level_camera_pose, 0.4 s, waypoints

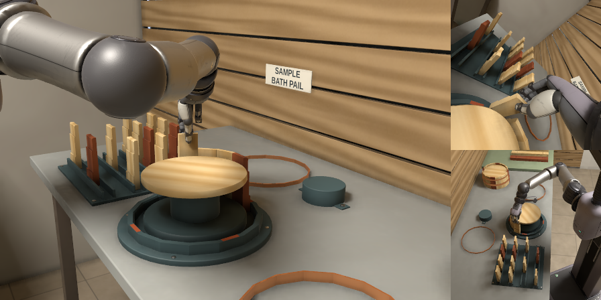R -76 246 902, -1 100 7, -18 -7 98, 4, tips 12 30 104, 20 46 105, 5 46 106, -8 36 47. Base. Camera 380, 0 29 96, 100 0 0
R481561476499600507482493598004t500500500i500500500m500500500r500500500 B500500500

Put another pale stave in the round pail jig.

R480562472498600504476495597000t501512496i499495498m500495498
